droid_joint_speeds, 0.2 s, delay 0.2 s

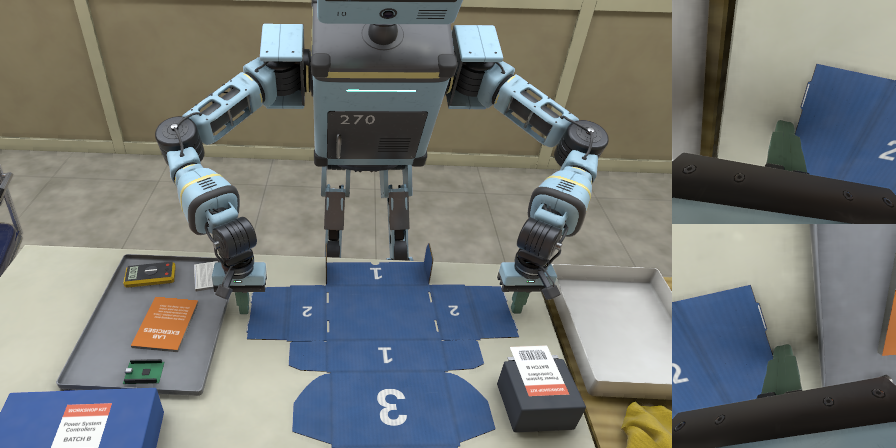R joints 98 47 -86 83 78 -78 36, 559 -325 12, 0 0 -100, -1 -100 0, 0. L joints 99 45 -87 82 78 -78 38, 562 303 12, -1 0 -100, 0 -100 0, 0. Torso joints 400. Base. Camera 1419 -144 934, -78 2 -62, 2 100 1

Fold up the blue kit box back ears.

[0.00, -0.01, 0.00, 0.01, 0.00, 0.00, 0.01, 1.00, 0.01, 0.00, 0.00, 0.00, 0.00, -0.01, 0.00, 1.00, 0.000, 0.000, 0.000, 0.00]
